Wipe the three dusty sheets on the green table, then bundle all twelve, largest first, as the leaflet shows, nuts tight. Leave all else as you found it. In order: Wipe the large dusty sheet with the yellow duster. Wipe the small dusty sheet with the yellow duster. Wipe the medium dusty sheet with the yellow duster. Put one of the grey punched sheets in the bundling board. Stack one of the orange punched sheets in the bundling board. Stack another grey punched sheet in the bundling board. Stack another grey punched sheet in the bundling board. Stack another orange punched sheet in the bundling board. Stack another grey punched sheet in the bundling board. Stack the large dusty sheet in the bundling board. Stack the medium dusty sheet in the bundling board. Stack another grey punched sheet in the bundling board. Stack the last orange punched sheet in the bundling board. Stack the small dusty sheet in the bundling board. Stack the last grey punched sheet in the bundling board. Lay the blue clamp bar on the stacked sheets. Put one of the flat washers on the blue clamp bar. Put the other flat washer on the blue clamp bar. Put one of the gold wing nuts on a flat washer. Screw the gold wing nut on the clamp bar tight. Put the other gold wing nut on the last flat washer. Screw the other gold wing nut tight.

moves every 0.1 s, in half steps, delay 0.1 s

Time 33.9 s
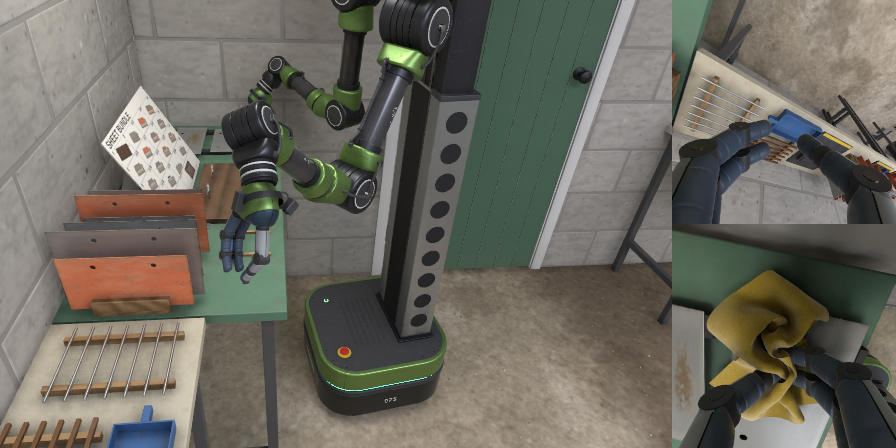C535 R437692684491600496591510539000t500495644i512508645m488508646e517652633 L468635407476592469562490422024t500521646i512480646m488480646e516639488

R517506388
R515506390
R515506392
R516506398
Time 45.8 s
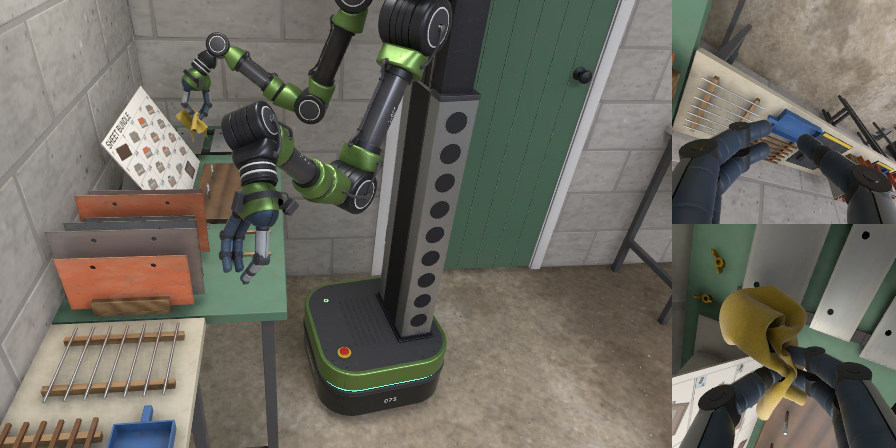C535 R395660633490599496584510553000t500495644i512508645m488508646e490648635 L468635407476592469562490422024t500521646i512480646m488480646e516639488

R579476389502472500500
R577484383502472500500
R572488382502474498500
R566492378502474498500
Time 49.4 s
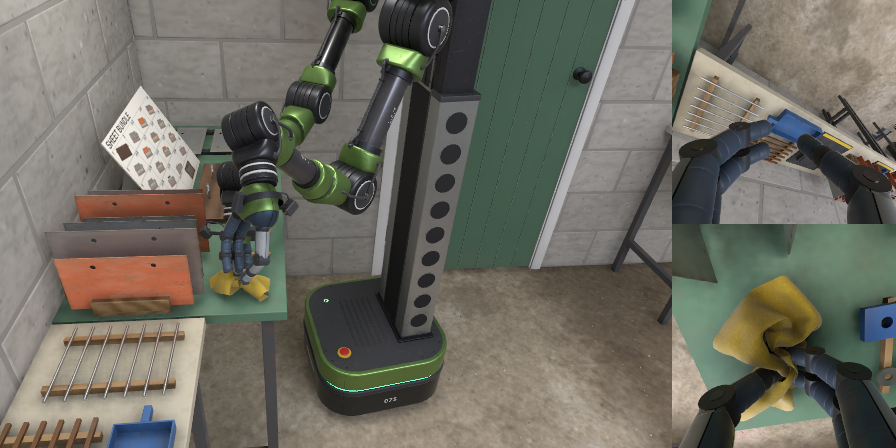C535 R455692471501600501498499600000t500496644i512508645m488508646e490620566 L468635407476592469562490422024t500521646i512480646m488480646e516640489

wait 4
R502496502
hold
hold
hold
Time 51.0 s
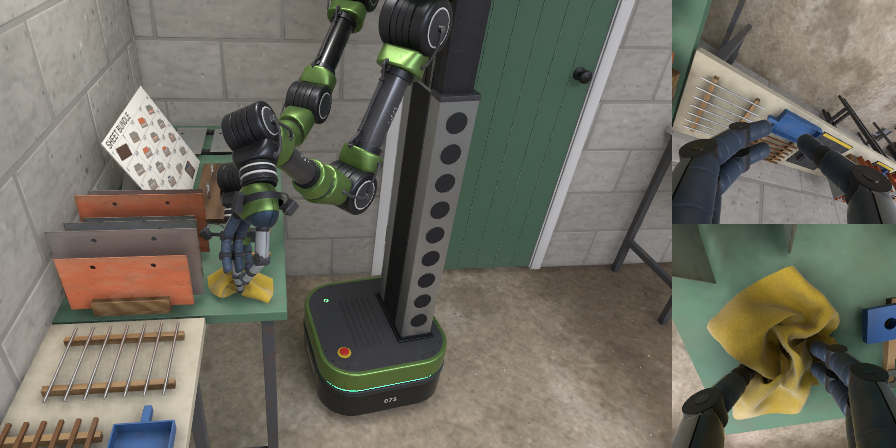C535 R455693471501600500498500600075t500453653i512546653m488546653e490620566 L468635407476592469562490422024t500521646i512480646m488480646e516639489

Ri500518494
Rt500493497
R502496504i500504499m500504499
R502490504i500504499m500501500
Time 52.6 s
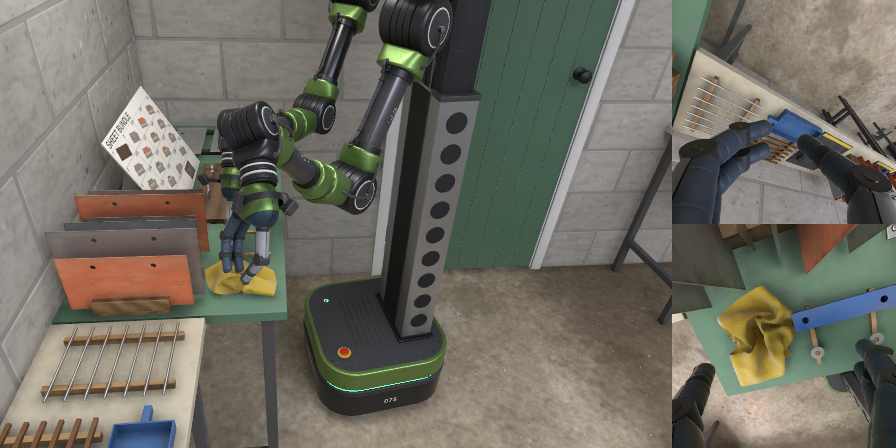C535 R451668490500600495508505600126t500425645i512574646m488574647e493634582 L468635407476592469562490422024t500521646i512480646m488480646e516639489

R471486639492524503500
R471486639492522501500
R471488639492522501500
R471488639492522501500
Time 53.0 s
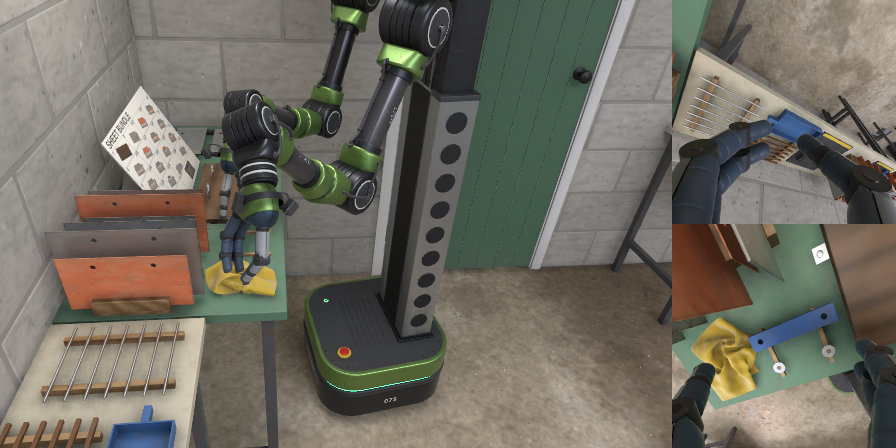C535 R446665513497599489522511597126t500425645i512574646m488574647e497644599 L468635407476592469562490422024t500521646i512480646m488480646e516639488

R471486639492522503500 L499498506
R471486639492522503500 L482496520500506502500
R471486639492522503500 L459496538499512506500
R469486639492522501500 L435496558499518510500
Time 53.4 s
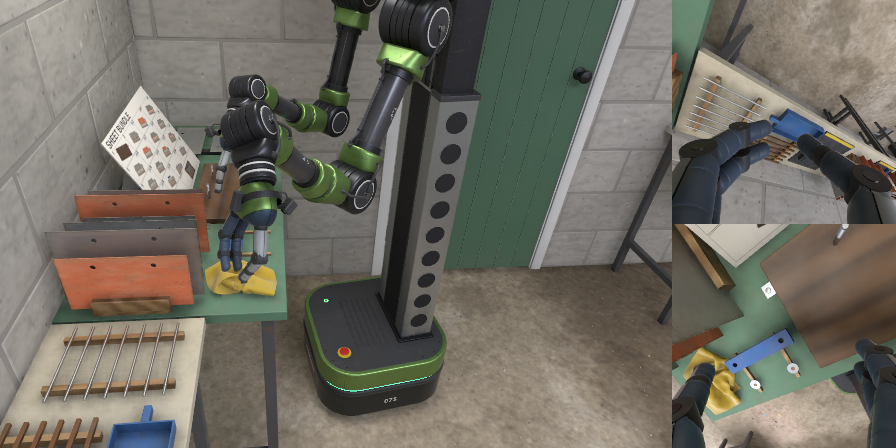C535 R441663534495599485533516593126t500425645i512574646m488574647e504650615 L468635408475592469562491422024t500521646i512480646m488480646e516640489

R469486639490522501500 L418496573499522512500
R469486637490524503500 L408496580499524512500
R471486637492524503500 L406496582499526512500
R471486637492522503500 L406496582499526514500
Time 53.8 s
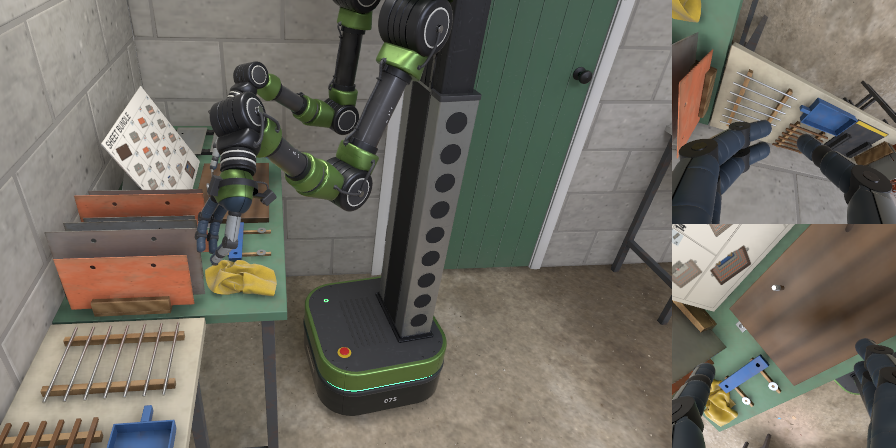C535 R435661560491597479546523586126t500425645i512574646m488574647e512652626 L452635420465590473551494414024t500521646i512480646m488480646e513641494

R471486637492522503500 L406494582499526514500
R471486637492522503500 L404494582499526514500
R471486637492522503500 L404494580499526514500
R471486637492522503500 L404496580499526514500
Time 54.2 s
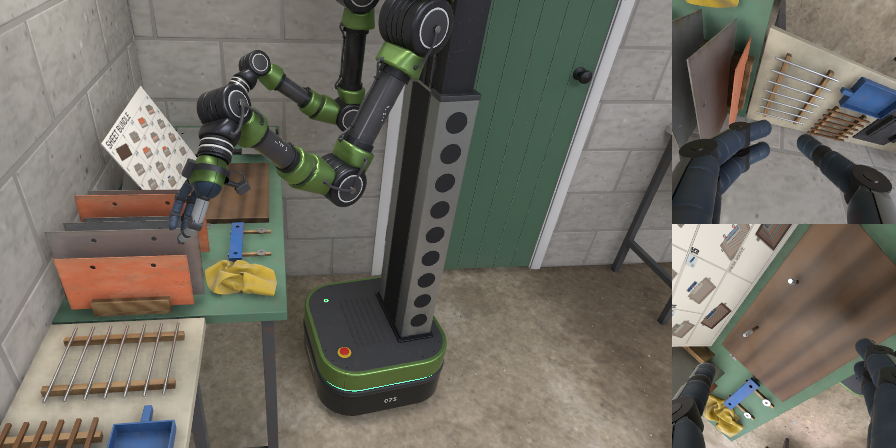C535 R430658583487596475557528578126t500425645i512574646m488574647e519652631 L435634434455586478537496407024t500521646i512480646m488480646e510641499

R471486635492522501500 L406496580499526514500
R471486635492522501500 L406496582499526514500
R471486637492524503500 L406498580499526514500
R471486637492524503500 L410510576501524512500
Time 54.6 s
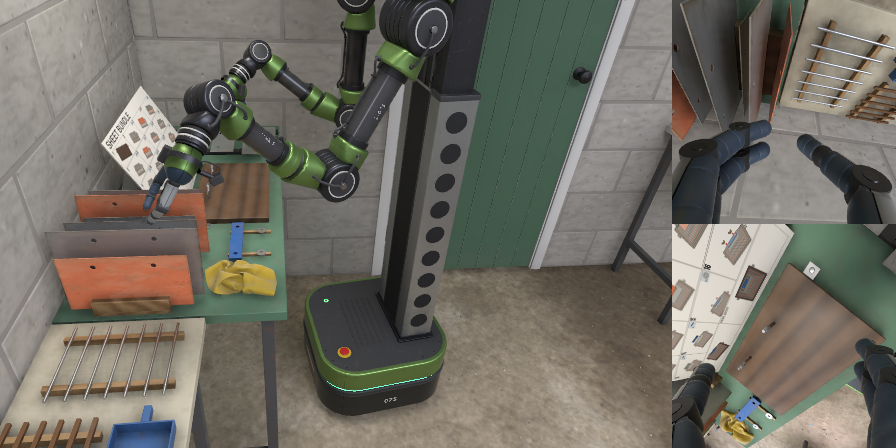C535 R425656604483595472565532569126t500425645i512574646m488574647e521652631 L421634447446583485525498403024t500521646i512480646m488480646e507641503

R473486633492522503500 L419524567501522512500
R476488616492518501500 L442542545
R482490594494516500500 L468552521
R489492559 L487542507
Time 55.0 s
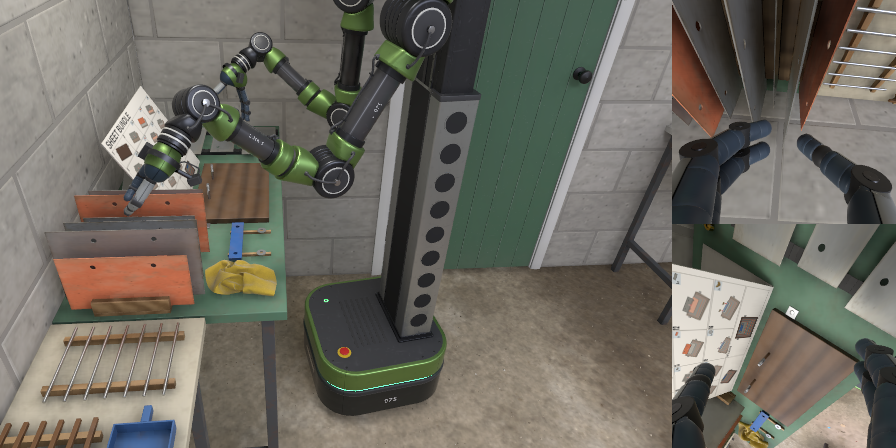C535 R421654626478593469573537558126t500425645i512574646m488574647e517652632 L406637458440579492512499401024t500521646i512480646m488480646e505640507

R496496528
L502506500
hold
hold
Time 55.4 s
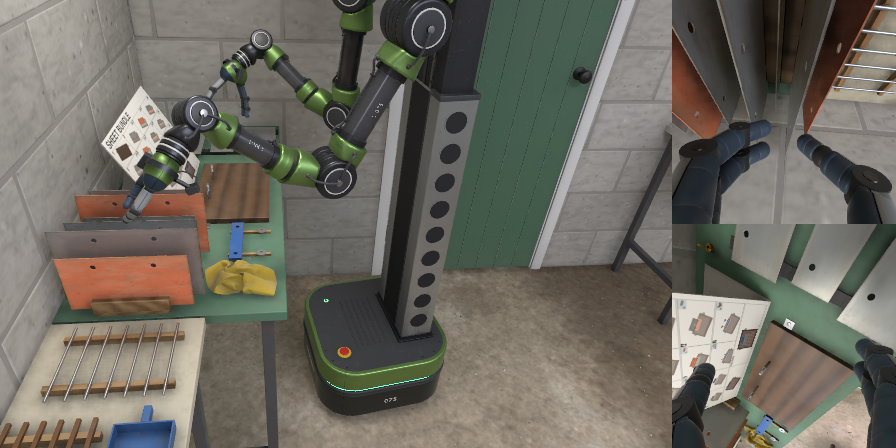C535 R419653634477592469575538554126t500425645i512574646m488574647e514652633 L404643459439579493512500401024t500521646i512480646m488480646e506641508

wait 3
R502500498
hold
L502498500
hold
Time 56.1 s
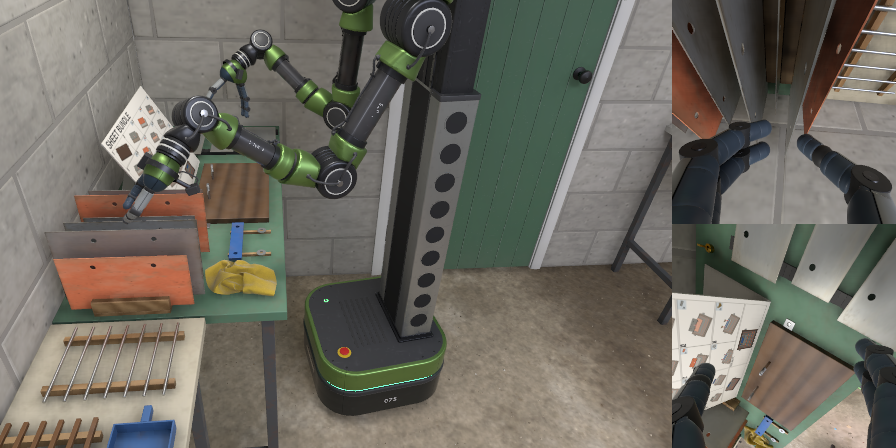C535 R419653633477592469575537554126t500425645i512574646m488574647e514652633 L404643459439579492512500401024t500521646i512480646m488480646e506641508

hold
L498516496498500500500t500495500i500505500m500505500
L492532495
L489548493498500500500t500498500i500501500m500501500
L487550493498500500500t500493498i500505499m500505499
L487550493t500499500i500501500m500501500
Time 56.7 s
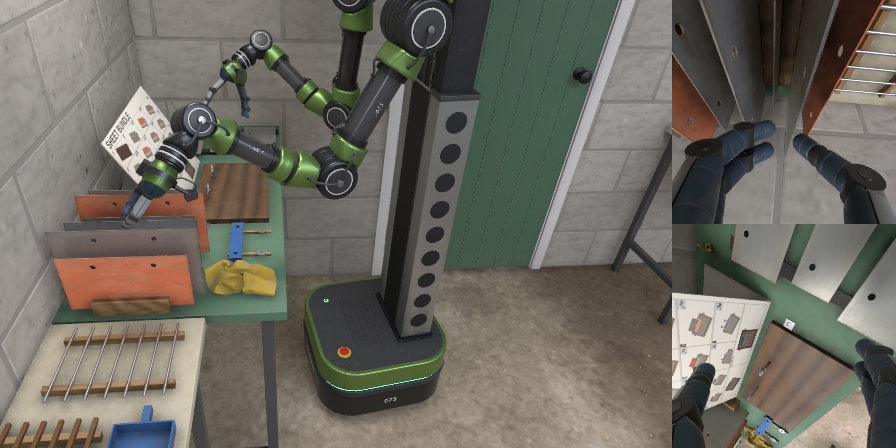C535 R419653633477592469575537554126t500425645i512574646m488574647e514652633 L403647458439579492512499401016t500517646i512484646m488484646e507642508

R502498500 L489546493498500500500t500494498i500504499m500504499
L494532497t500501501i500500501m500500501
Lt500502501
hold
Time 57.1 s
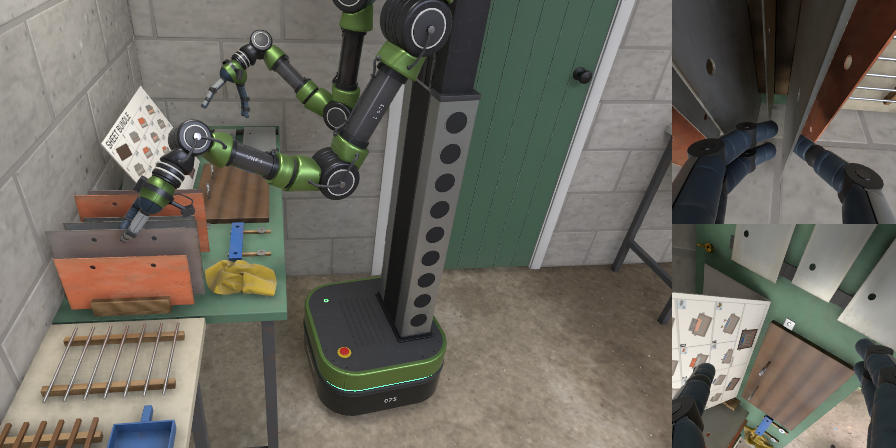C535 R419653633477592469575537554126t500425645i512574646m488574647e514652633 L401655457439579491512498401011t500514645i512486646m488486646e508642509

hold
Lt500495500i500505500m500505500
Lt500494500i500506500m500506500
Lt500494500i500506500m500506500
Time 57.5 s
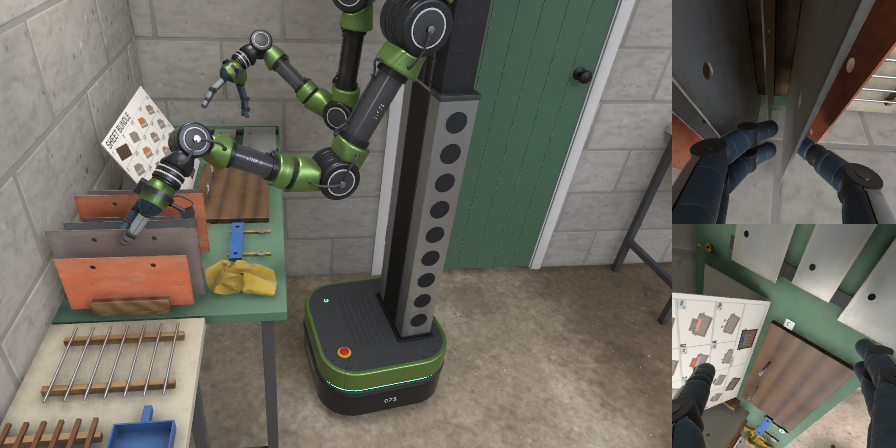C535 R419653633477592469575537554126t500425645i512574646m488574647e514652633 L400656457439579491512498401010t500514646i512487647m488487647e508642509

Lt500500499i500506499m500506499
Lt500497498i500502499m500502499
L500498502t500489495i500506497m500506497
L500492502t500477489i500514493m500514493
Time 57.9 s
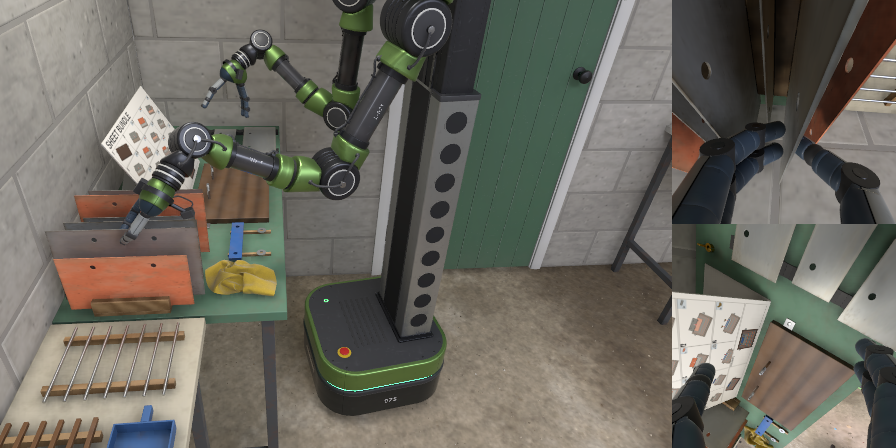C535 R419653633477592469575537554126t500425645i512574646m488574647e514652633 L400656457439579491512498401003t500513646i512493646m488493646e508642509

L502472502t500468481i500522488m500522488
L502446504t500467478i500521487m500522487
L506412505498500502500
L511382507
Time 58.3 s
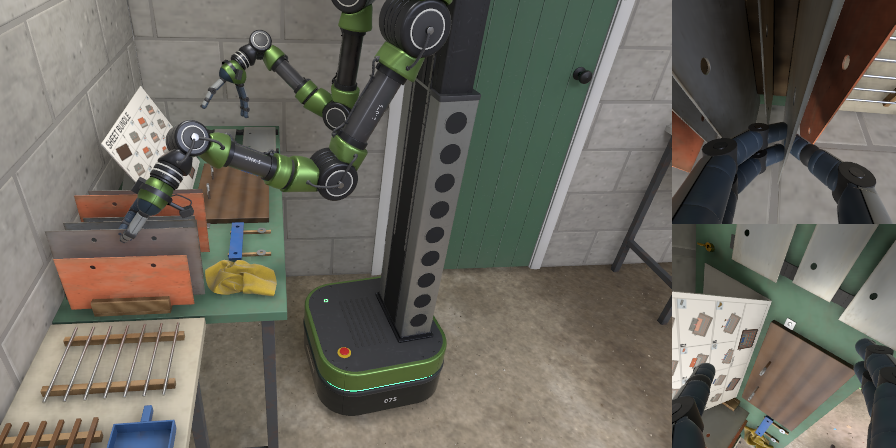C535 R418653633477592469575537555126t500425645i512574646m488574647e514652633 L400655456440580491512498401000t500509645i512496645m488496645e507642509

L525368512500504504500t500469479i500522487
L529368514502508504500
L535366515504512504500
L538370519506516503500
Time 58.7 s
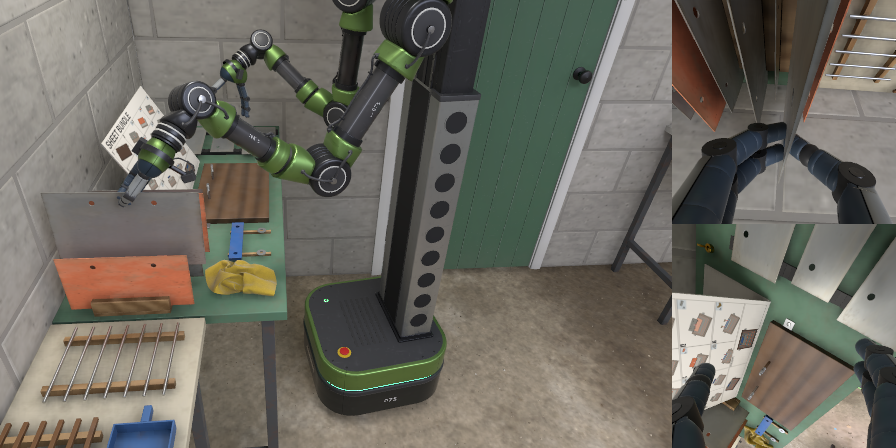C535 R419653633477592469575537554126t500425645i512574646m488574647e514652633 L404632459438578493509498400000t500508644i512496645m488496645e503639507

L541374533506518503500
L544380549506522505500
L544392571506526505500
L545412589506530505500
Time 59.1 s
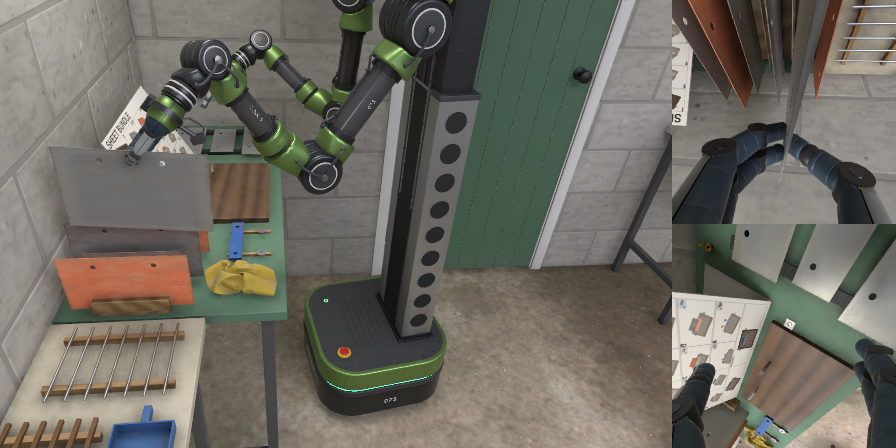C535 R419653633477592469575537554126t500425645i512574646m488574647e514652633 L410612465436577503498502400000t500508644i512496645m488496645e497635503

L541436607504532506500
L540460617504532506500
L536482625502534506500
L535498628502534506500
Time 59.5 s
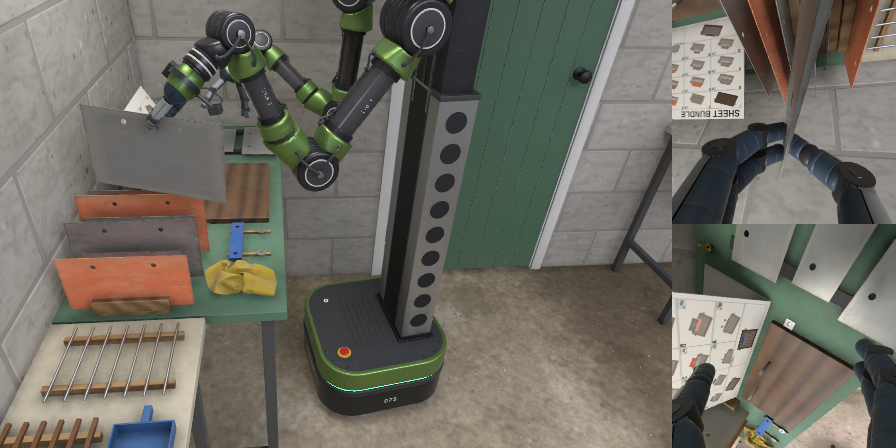C535 R419653633477592469575537554126t500425645i512574646m488574647e514652633 L417602483435575516481504402000t500508644i512496645m488496645e495634505

L533512628502534504500
L530524626502534504500
L530532624500534504500
L528538622500534504500
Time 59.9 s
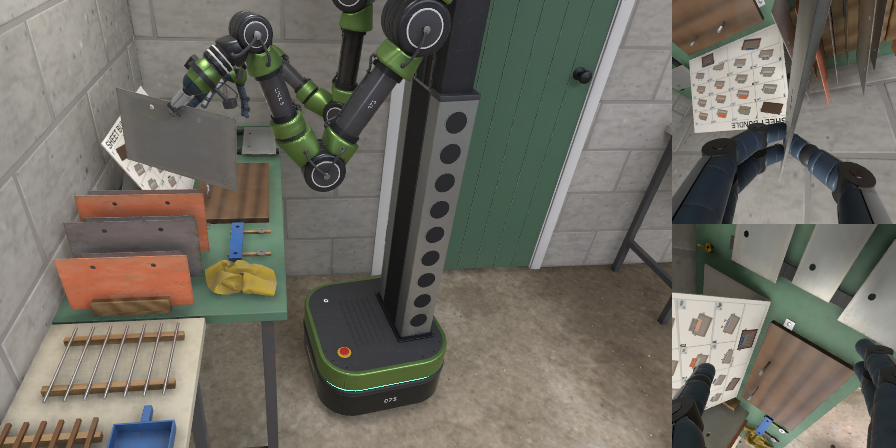C535 R419653633477592469575537554126t500425645i512574646m488574647e514652633 L422605505438573529461504408000t500508644i512496645m488496645e500639513

L530542620498534504500
L530544618498534502500
L532548616498534502500
L531550614498536502500
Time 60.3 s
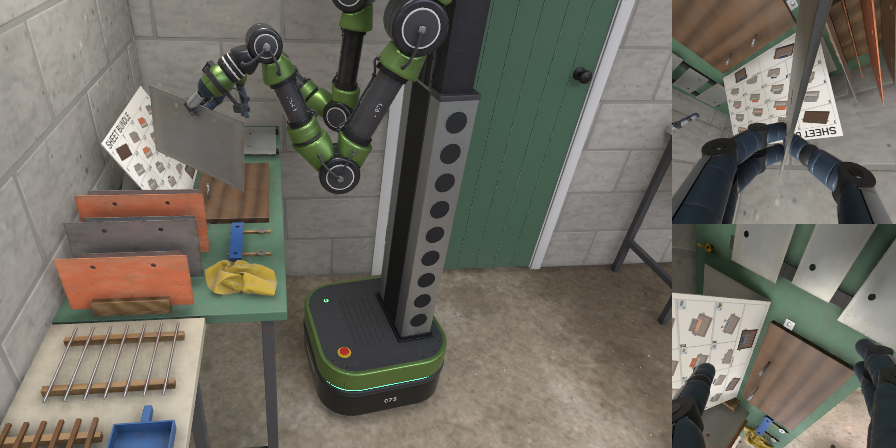C535 R419653633477592469575537554126t500425645i512574646m488574647e514652633 L426613526444573540444503417000t500508644i512496645m488496645e511645521

L535552613498538502500
L537552611496540502500
L539554609496540500500
L543554607496542500500
